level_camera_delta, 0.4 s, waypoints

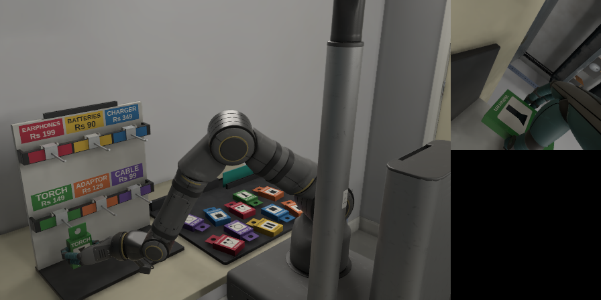R -353 568 875, -67 21 71, -73 0 -69, 51, tips 11 6 104, 18 69 105, 3 69 105. Base. Camera 682, 0 34 94, 100 0 0

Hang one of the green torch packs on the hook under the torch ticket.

R481506519500500500486t500514499i499491499m500495499 B500500500
